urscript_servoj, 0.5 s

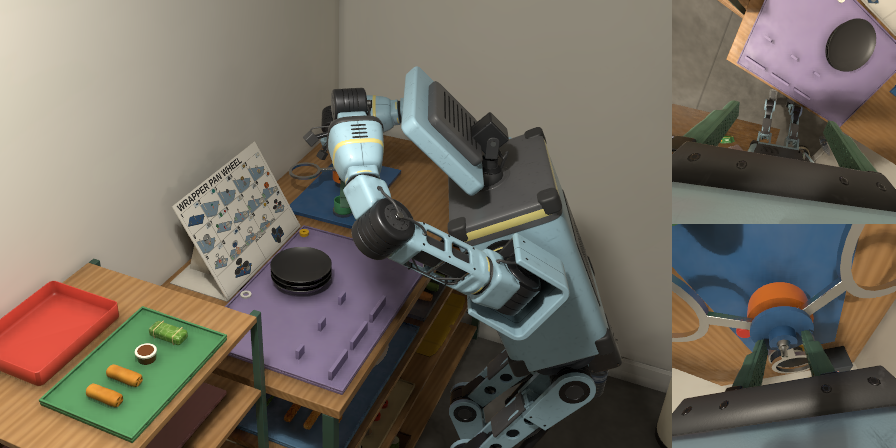R joints 129 64 -118 66 76 -89 -68, 496 -666 942, -16 -44 -88, 94 -34 0, 45. L joints 147 19 -75 84 -60 115 -104, 425 76 1266, 0 0 -100, 0 -100 0, 110. Torso joints 420. Base. Camera 286 1674 2193, 9 -84 -54, -99 -10 0
servoj([2.2593, 1.1173, -2.0631, 1.1482, 1.3241, -1.5472, -1.1836]) # right
rq_move(150) # right
servoj([2.5633, 0.3310, -1.3169, 1.4618, -1.0515, 2.0125, -1.8215]) # left
rq_move(0) # left
set_torso([0.420])
set_base([0.000, 0.000, 0.0000])

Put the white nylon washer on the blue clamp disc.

servoj([2.2728, 1.0297, -2.0133, 1.1347, 1.4141, -1.6014, -0.9772]) # right
servoj([2.5535, 0.3336, -1.3206, 1.4682, -1.0544, 2.0065, -1.8219]) # left
set_torso([0.422])
set_base([0.000, 0.000, -0.0001])
